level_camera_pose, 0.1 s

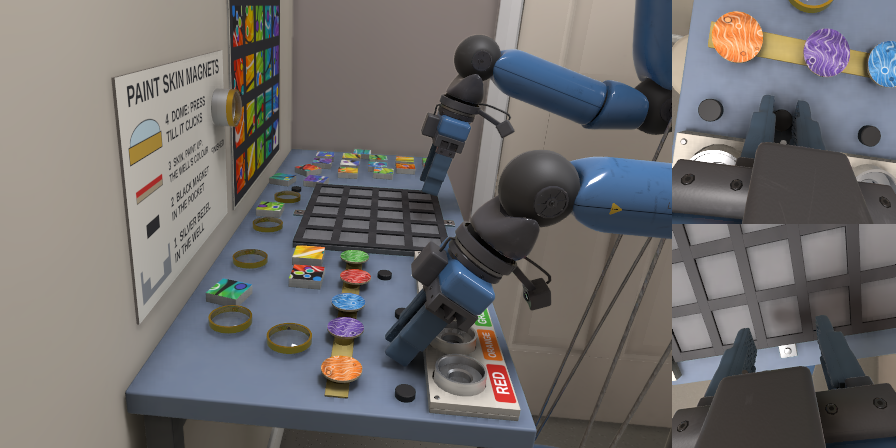R 182 290 967, -25 97 2, 9 0 100, 58. L 87 349 532, -53 85 5, 9 0 100, 19. Base. Camera 362, 1 36 93, 100 -4 0
R546572492475597502509500600058 L522587383447585505509500600019 B500500500

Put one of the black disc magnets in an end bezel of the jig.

R545572492 L522586383448585505509500600013
